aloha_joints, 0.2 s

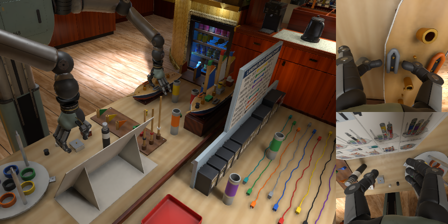R joints 107 26 -127 90 -61 15 -106, 577 -187 1055, 0 -1 -100, -20 -98 1, 64, tips 0 -41 145, 23 40 146, 0 40 146, -23 40 147. L joints 75 70 -109 74 -55 4 90, 462 568 899, 2 -1 -100, -99 12 -3, 40, tips 0 30 128, 23 -94 136, 0 -28 130, -23 -95 135. Torso joints 895. Base. Camera 1211 -658 1726, -38 72 -57, 86 51 7
[1.310, 1.216, -1.896, 1.295, -0.968, 0.067, 1.562, 0.32, 0.000, 0.030, 0.128, 0.023, -0.094, 0.136, 0.000, -0.028, 0.130, -0.023, -0.095, 0.135, 1.875, 0.454, -2.216, 1.572, -1.067, 0.270, -1.842, 0.50, 0.000, -0.041, 0.145, 0.023, 0.040, 0.146, 0.000, 0.040, 0.146, -0.023, 0.040, 0.147, 0.895, 0.000, 0.000, 0.000]

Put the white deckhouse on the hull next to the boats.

[1.313, 1.218, -1.895, 1.296, -0.972, 0.068, 1.561, 0.32, 0.000, 0.030, 0.128, 0.023, -0.098, 0.133, 0.000, -0.028, 0.131, -0.023, -0.100, 0.131, 1.875, 0.455, -2.216, 1.572, -1.067, 0.270, -1.841, 0.51, 0.000, -0.041, 0.145, 0.023, 0.040, 0.146, 0.000, 0.041, 0.146, -0.023, 0.040, 0.147, 0.895, 0.000, 0.000, 0.000]
